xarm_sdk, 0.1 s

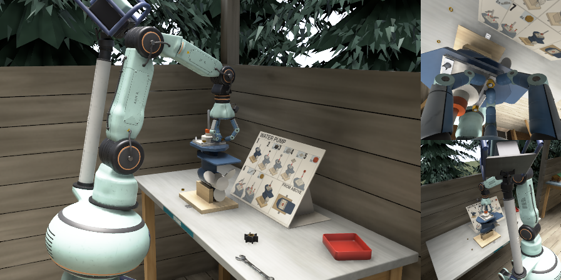R 379 54 982, 0 -1 -100, -12 -99 1, 22, tips 0 -19 133, 16 9 133, -16 9 133. Base. Camera -430 -1376 1313, 46 87 -20, 88 -47 0
arm.set_servo_cartesian([378.8, 53.9, 982.4, 179.7, 0.2, -6.8])
arm.set_gripper_position(131)
arm.move_thumb(0.0, -18.9, 132.5)
arm.move_index(16.5, 9.4, 132.6)
arm.move_middle(-16.4, 9.4, 132.7)
base.move(0.0, 0.0, 0.0)

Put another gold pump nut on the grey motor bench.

arm.set_servo_cartesian([378.6, 53.6, 982.0, 179.7, 0.2, -6.8])
arm.set_gripper_position(119)
arm.move_thumb(0.0, -16.0, 132.6)
arm.move_index(14.6, 8.5, 132.6)
arm.move_middle(-14.5, 8.4, 132.7)
base.move(0.1, 0.0, 0.0)
